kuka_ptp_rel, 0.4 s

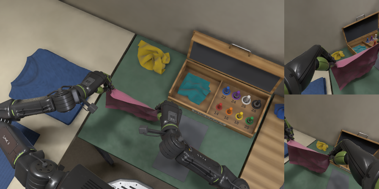R joints 61 28 -52 130 37 -88 77, 445 3 1118, 16 45 -88, 97 10 23, 0, tips 12 47 123, 21 50 126, 4 52 126, -13 47 122, -27 49 109. L joints 47 70 -34 138 52 -69 66, 445 209 1116, 28 -31 -91, -96 -1 -29, 0, tips 12 -42 124, 22 -49 125, 3 -52 126, -13 -47 122, -28 -49 109. Torso joints 472. Base. Camera 84 -174 2371, 29 19 -94, 45 -89 -4

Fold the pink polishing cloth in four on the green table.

R: PTP_REL {A1 -0.13, A2 0.02, A3 0.25, A4 3.05, A5 2.22, A6 -2.68, A7 0.97}
R: GRIP(0.2)
L: PTP_REL {A1 -0.51, A2 3.29, A3 1.37, A4 1.71, A5 6.10, A6 0.57, A7 -0.51}
